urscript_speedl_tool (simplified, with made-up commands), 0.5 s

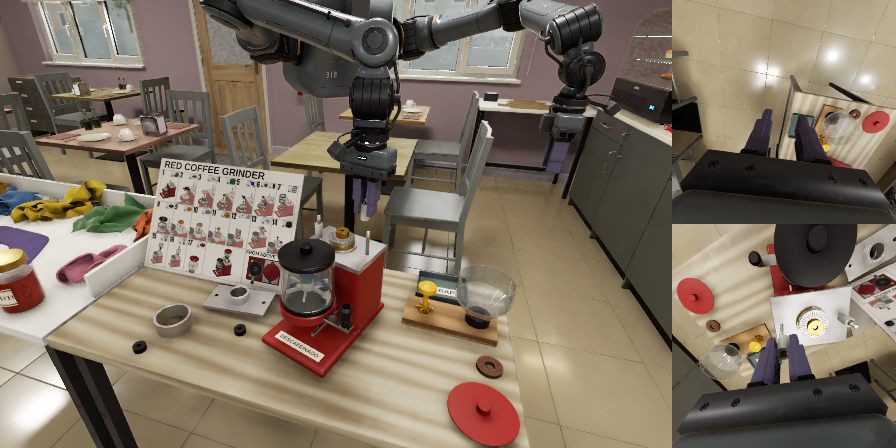R 62 302 639, -1 100 -1, -85 0 53, 17. L 512 265 809, 0 100 0, -30 0 -96, 34. Base. Camera 1344, 0 47 88, 100 -1 0

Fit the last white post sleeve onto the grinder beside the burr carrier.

right: speedl(in_tool([-0.014, -0.014, 0.039, 0.00, 0.00, 0.00]), a=5)
right: rq_move(225)
left: speedl(in_tool([0.000, 0.000, 0.000, 0.00, 0.00, 0.00]), a=5)
left: rq_move(164)
set_base([0.000, 0.000, 0.000])
